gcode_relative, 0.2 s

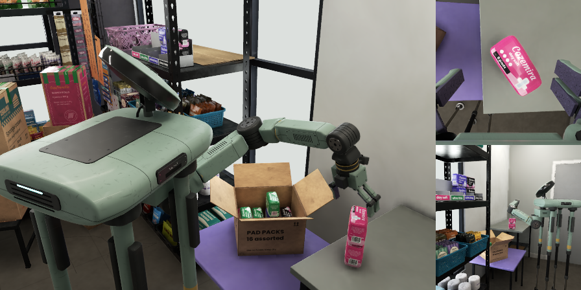R 415 -557 1018, 21 -21 -95, -46 -88 9, 119. Base. Camera -609 -634 1641, 81 43 -40, 47 -88 -2

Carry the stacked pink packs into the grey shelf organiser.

G91 G1 X0.2 Y4.8 Z-0.8 A-2.2 B-2.8 C-7.3 S119.4
